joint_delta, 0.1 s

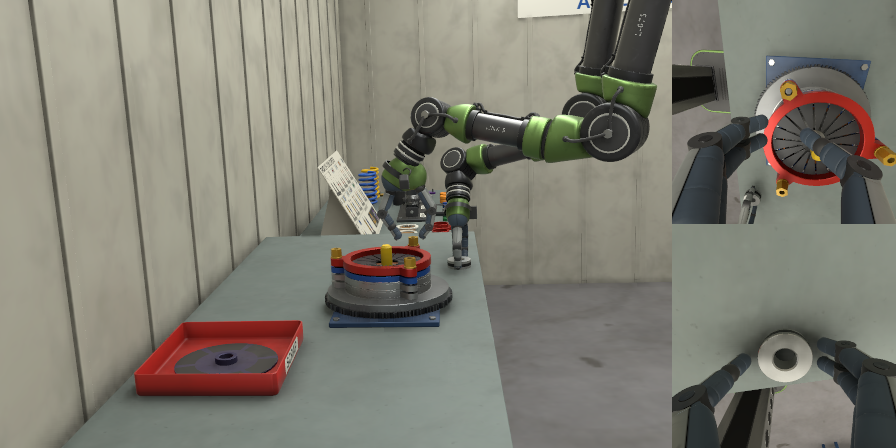R joints 24 1 74 38 -90 66, 426 -298 22, 0 0 -100, -7 -100 0, 72, tips 0 -45 145, 12 44 146, -12 44 146. L joints -23 6 95 -13 -67 -158, 525 55 173, -7 0 -100, 100 -3 -7, 35, tips 0 26 145, 12 -25 147, -12 -25 147. Torso joints 841. Base. Camera 437 1609 519, 15 -97 -20, -99 -14 -6

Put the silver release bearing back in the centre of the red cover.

R500500500500500500501t500500500i500501500m500500500 L587465543517498469499t500499500i500499500m500500500 B500500500
